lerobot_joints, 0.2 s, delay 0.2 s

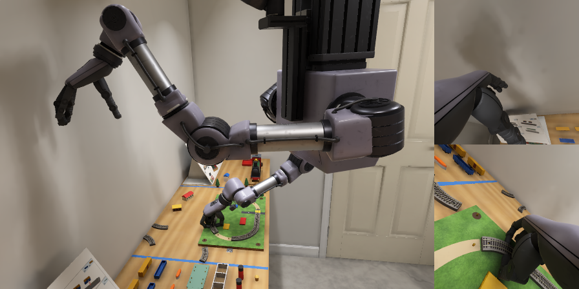R joints -35 15 107 -11 -38 36, 276 -378 869, 1 -4 -100, 96 -29 3, 12, tips 15 27 107, 22 63 109, 5 45 64, -12 42 57, -28 39 52. L joints 80 -22 71 162 115 -172, 623 -33 1484, 0 0 -100, -100 0 0, 96, tips 15 12 123, 26 -105 124, 5 -106 125, -16 -106 122, -40 -102 103. Torso joints 790. Base. Camera 481 676 1606, -22 -93 -30, -97 24 -5
{"right_j1.pos": -35.2, "right_j2.pos": 15.3, "right_j3.pos": 107.2, "right_j4.pos": -11.3, "right_j5.pos": -38.1, "right_j6.pos": 35.7, "right_grip.pos": 12, "right_thumb_x.pos": 14.8, "right_thumb_y.pos": 26.9, "right_thumb_z.pos": 107.4, "right_index_x.pos": 22.3, "right_index_y.pos": 62.9, "right_index_z.pos": 109.1, "right_middle_x.pos": 5.0, "right_middle_y.pos": 44.7, "right_middle_z.pos": 63.9, "right_ring_x.pos": -11.6, "right_ring_y.pos": 41.8, "right_ring_z.pos": 57.4, "right_little_x.pos": -27.6, "right_little_y.pos": 39.4, "right_little_z.pos": 52.2, "left_j1.pos": 80.0, "left_j2.pos": -22.2, "left_j3.pos": 71.2, "left_j4.pos": 162.2, "left_j5.pos": 115.2, "left_j6.pos": -172.2, "left_grip.pos": 100, "left_thumb_x.pos": 15.0, "left_thumb_y.pos": 12.0, "left_thumb_z.pos": 123.1, "left_index_x.pos": 25.9, "left_index_y.pos": -105.4, "left_index_z.pos": 124.4, "left_middle_x.pos": 5.0, "left_middle_y.pos": -106.2, "left_middle_z.pos": 125.3, "left_ring_x.pos": -16.1, "left_ring_y.pos": -106.3, "left_ring_z.pos": 121.7, "left_little_x.pos": -39.7, "left_little_y.pos": -102.0, "left_little_z.pos": 103.2, "t1.pos": 789.7, "forward.pos": 0.0, "left.pos": 0.0, "turn_left.pos": 0.0}

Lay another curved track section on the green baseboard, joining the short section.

{"right_j1.pos": -35.2, "right_j2.pos": 15.3, "right_j3.pos": 107.3, "right_j4.pos": -11.3, "right_j5.pos": -38.2, "right_j6.pos": 35.6, "right_grip.pos": 24, "right_thumb_x.pos": 15.7, "right_thumb_y.pos": 19.9, "right_thumb_z.pos": 108.0, "right_index_x.pos": 23.4, "right_index_y.pos": 71.5, "right_index_z.pos": 109.3, "right_middle_x.pos": 5.0, "right_middle_y.pos": 43.7, "right_middle_z.pos": 68.4, "right_ring_x.pos": -11.6, "right_ring_y.pos": 40.8, "right_ring_z.pos": 60.9, "right_little_x.pos": -27.6, "right_little_y.pos": 38.4, "right_little_z.pos": 55.2, "left_j1.pos": 80.0, "left_j2.pos": -22.2, "left_j3.pos": 71.1, "left_j4.pos": 162.2, "left_j5.pos": 115.2, "left_j6.pos": -172.2, "left_grip.pos": 100, "left_thumb_x.pos": 15.0, "left_thumb_y.pos": 11.9, "left_thumb_z.pos": 123.1, "left_index_x.pos": 25.9, "left_index_y.pos": -105.4, "left_index_z.pos": 124.4, "left_middle_x.pos": 5.0, "left_middle_y.pos": -106.2, "left_middle_z.pos": 125.3, "left_ring_x.pos": -16.1, "left_ring_y.pos": -106.3, "left_ring_z.pos": 121.7, "left_little_x.pos": -39.7, "left_little_y.pos": -102.0, "left_little_z.pos": 103.2, "t1.pos": 789.7, "forward.pos": 0.0, "left.pos": 0.0, "turn_left.pos": 0.0}
